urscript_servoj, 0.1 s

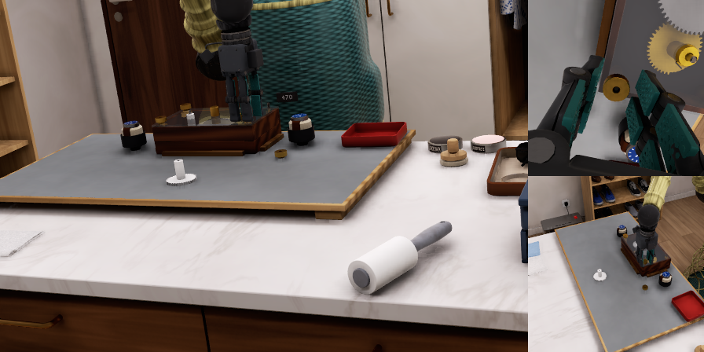R joints 144 -1 32 87 -20 -63 139, 765 56 124, 1 0 -100, -98 22 -1, 35. Torso joints 449. Camera 2530 615 540, -91 -28 -29, -25 96 -13
servoj([2.5196, -0.0101, 0.5560, 1.5127, -0.3479, -1.0984, 2.4232])
rq_move(174)
set_torso([0.449])

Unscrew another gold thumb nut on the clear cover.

servoj([2.5642, -0.0865, 0.4581, 1.5167, -0.2071, -1.0642, 2.7925])
rq_move(227)
